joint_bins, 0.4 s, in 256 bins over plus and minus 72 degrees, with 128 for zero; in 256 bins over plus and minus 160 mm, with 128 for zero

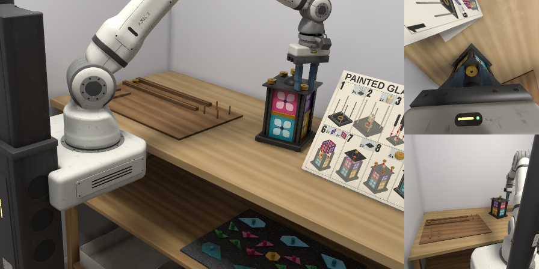R joints 31 34 81 0 65 87, 583 -309 202, 0 0 -100, -88 47 0, 33. Torso joints 508. Base. Camera -669 -1005 626, 70 60 -39, 67 -74 6

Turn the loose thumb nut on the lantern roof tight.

128 128 128 128 128 42 76 128 128 128 128
